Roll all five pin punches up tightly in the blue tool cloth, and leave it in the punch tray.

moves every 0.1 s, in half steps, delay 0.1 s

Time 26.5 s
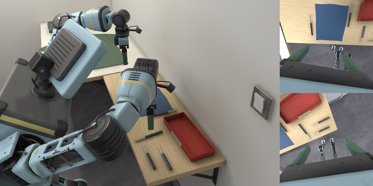C534 R500668458500600500512500401110e471626388 L473663577500600500511500401110e399619595

hold
B500501500
B501504501
B503508503
B505512504
B506516505
B507520506
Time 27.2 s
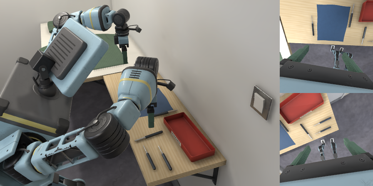C534 R501668462500600500512500401110e472626392 L473663580500600500512500401110e399619598

B507523507
B508526508
B510529509
B511531509
B512534510
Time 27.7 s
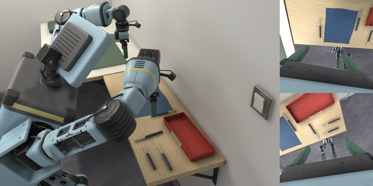C534 R503668479500600500515500401110e477626408 L472663597500600500514500401110e398619612

B512535511
B512537511
B512538511
B513538511
B513538512
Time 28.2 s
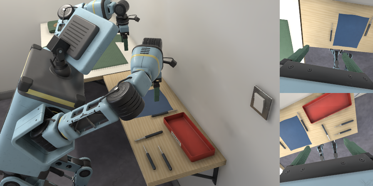C534 R507668505500600500519500402110e483626433 L471663621500600500518500402110e396619634

B513537512
B512536511
B512535510
B511534510
B511532510
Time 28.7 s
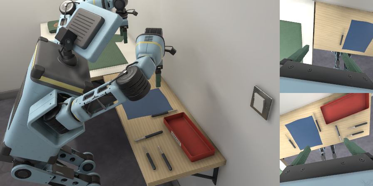C534 R509668532500600500523500403110e489626458 L468663646500600500523500403110e393619656

B510530509
B509527508
B508524507
B507520507
B506517505
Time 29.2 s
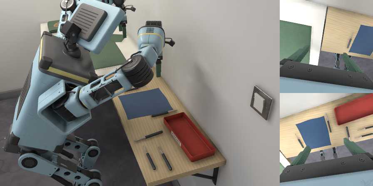C534 R510668553500600500527500404110e492626479 L465664666500600499526500403110e390619672

B504513504
B503509503
B502505502
hold
hold
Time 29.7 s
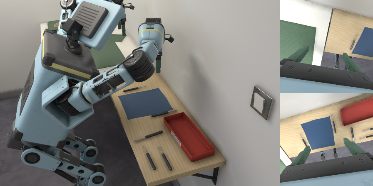C534 R510668562500600500528500404110e494626487 L464664674500600499527499404110e388619679

hold
hold
hold
hold
hold
E495500
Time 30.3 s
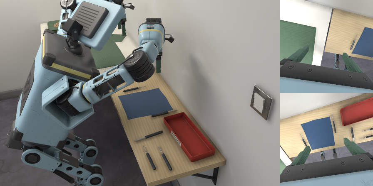C534 R511668561500600500528500404110e494626487 L464663674500600500527500404110e388619679

E473500
E441500
E409500
E390500
E390500
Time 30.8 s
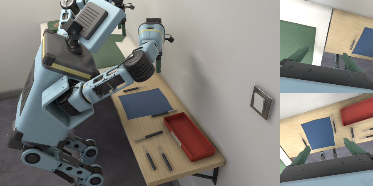C534 R511668561500600500528500404110e494626487 L464663674500600500527500404110e388619679

E409500
E443500
hold
hold
hold
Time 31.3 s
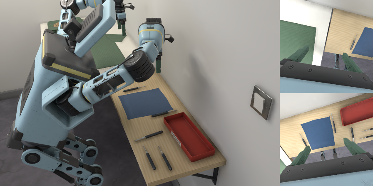C534 R511668561500600500528500404110e494626487 L464663674500600500527500404110e388619679

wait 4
L498500502
L496502506500498500500
L491504511500494500500
L487508517498490498500
L480510523498488498500e475510506
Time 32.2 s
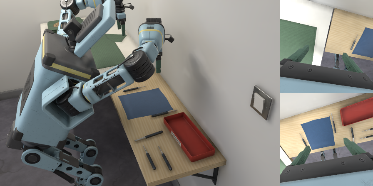C534 R511668561500600500528500404110e494626487 L463664675500600499529500404110e387620680

L476514526498486498500e471512506
L472518528496484498500e469518510
L470524530494482500500e467526514
L468528530494480500500e465532515
L466534530494480498500e463538515
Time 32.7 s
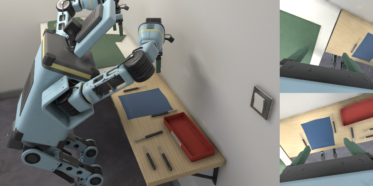C534 R511668561500600500528500404110e494626487 L456668682502600496543496410110e379625683

L468540526492478497500e463542515
L468548522490478499500e467548516
L473556514488480499500e469554516
L477560506488482501500e475562516
L484564497486482501500e481564515
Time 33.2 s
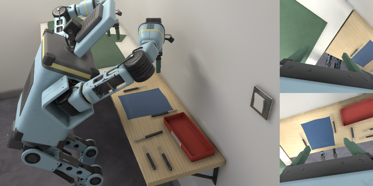C534 R511668561500600500528500404110e494626487 L448681688505599488559487421110e369638687

L491568487484484501500e487566513
L500570476484488501500e495572514
L511570465486492501500e505572512
L520568453486494501500e517570513
L528564442486498503500e529574512
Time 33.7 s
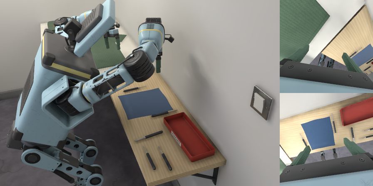C534 R511668562500600500528500404110e494626487 L447699683507597475569477431110e367657691

L535556432488502503500e537570509
L538550425490504503500e546560505
L542542417492506501500e556554502
L545534411494510502500e566550499
L543528409496514502500e570538497
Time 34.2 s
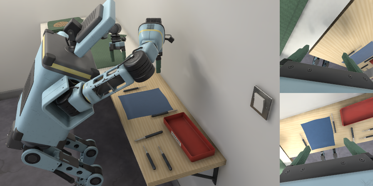C534 R511668561500600500528500404110e494626487 L457714663504594465568472433110e379675693

L541520407500514500500e575526494
L537512409504514500500e577514492
L531508410506516500500e577506490
L526506416508518499500e577502486
L522504421510518497500e573496483
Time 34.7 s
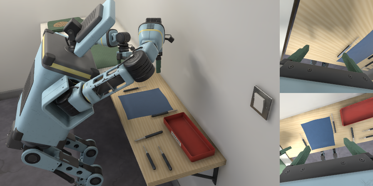C534 R511668561500600500528500404110e494626487 L467719638498594466558474423110e400681691

L515502429512516497500e569484483
L511500437514514497500e566478481
L508498444514514497500e562476479
L506500452514514497500e556470480
L503500458514512497500e552470478
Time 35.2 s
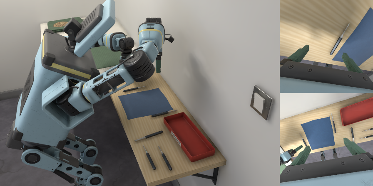C534 R511668561500600500528500404110e494626487 L471719619496598479545483412110e419677685

L501500466514510495500e544470479
L500500474514508495500e535470483
L500500480514508497500e531472484
L499500484512508497500e527476484
L499502488508506497500e519480487
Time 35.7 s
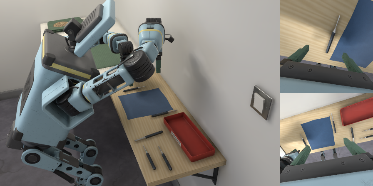C534 R511668561500600500528500404110e494626487 L471719611498600493536495407110e431669680

L501500492506504498500e517484487
L500498494506502498500e513488491
Le506492494
hold
hold
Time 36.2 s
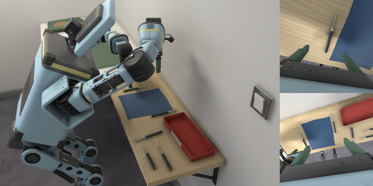C534 R511668561500600500528500404110e494626487 L471719609500600500533500406110e435665677

hold
hold
R498500502502502502500
R493500508504504504500
R491502511508506505500
R485504517511510509500
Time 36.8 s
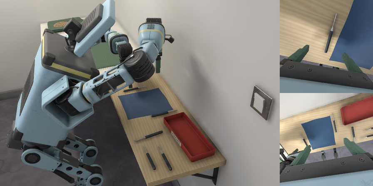C534 R510668562498600501526502404110e494626487 L471720609500600500533500406110e435665677

R480502523513516513500e500502496
R476500528517518517500e498498496
R471498534519522519500e501504492 L500500500
R467496538520526524500e505510492
R463490541522530530500e505510490
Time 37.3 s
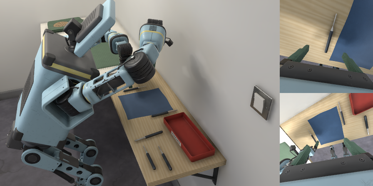C534 R504669569487598516510517402110e494628486 L471720609500600500533500406110e435665677

R461484545523534536500e503508488
R458480549523538540500e505510490
R460474555523542546500e507514490
R462466557522544552500e507516490
R463462559522544556500e509520493
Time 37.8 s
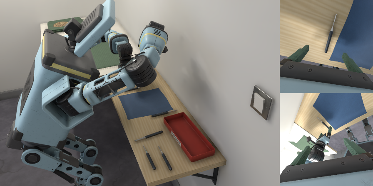C534 R493664582465583544468533411110e495630483 L471719609500600500533500406110e435665677

R467456560519546562500e508520495
R476450558515546567500e508522495
R486448555512548575500e510526497
R496444552510548581500e508524495
R509442547508548585500
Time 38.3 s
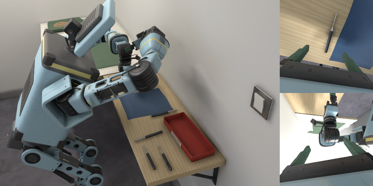C534 R486651598451547574419508442110e498636482 L471720609500600500533500406110e435665677

R523444542505548591500
R537448535505546597500
R550460530502544602500
R562472523500544604500
R573486516500544606500
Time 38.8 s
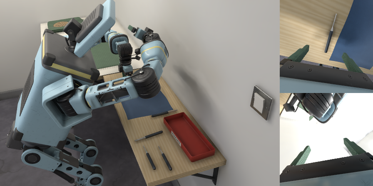C534 R493637609467506594427435479110e500642481 L471720609500600500533500406110e435665677

R580502508500542608500
R582522502500540610500
R583542494500542610500
R577558486498542608500e504528494
R570574479498542606500e504524494
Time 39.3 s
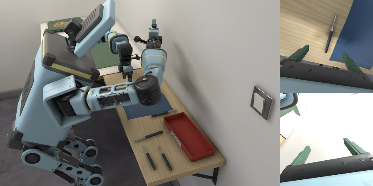C534 R515640611511495599516401493110e502650479 L471720609500600500533500406110e435665677

R560588472498544602500e504522496
R549600466496546600500e502522494
R535606459495546594500e502524496
R526612450493548590500e502526496
R524630444487550587500e501522492
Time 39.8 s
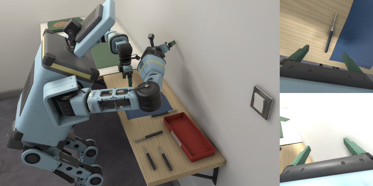C534 R528663603543524587584453472110e502657478 L471719609500600500533500406110e435665677

R515624439484548579500
R503616428479546571500
R492608417473544564500
R485590413472540554500
R476582414470536548500
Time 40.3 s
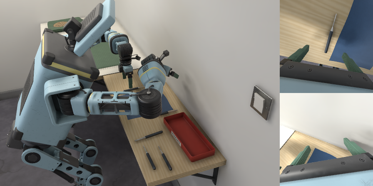C534 R530695584544569558576506435110e502663475 L471720609500600500533500406110e435665677

R470570418468532546500
R466558421471530542500
R463546427473526536500
R463536435474522530500
R464528441476518526500
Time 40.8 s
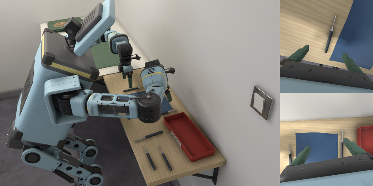C534 R522713561523594525549511413110e501665471 L471720609500600500533500406110e435665677

R466522449478516524500
R471516458482512521500
R476512466485510515500
R482508473487508511500
R487504481491506509500
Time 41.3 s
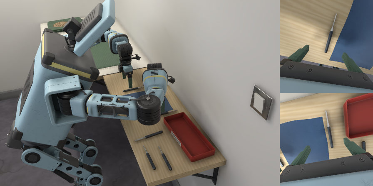C534 R513719548505600504535502406110e501665469 L471720609500600500533500406110e435665677

R493502489
hold
hold
hold
R502508502500500502460
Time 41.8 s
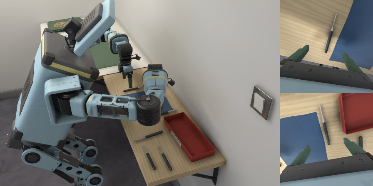C534 R511720545500600500532500405110e501666468 L471720609500600500533500406110e435665677

R502516502500500502460
R504520502498500500460
R504518504
R502518504500498500500
R504518502
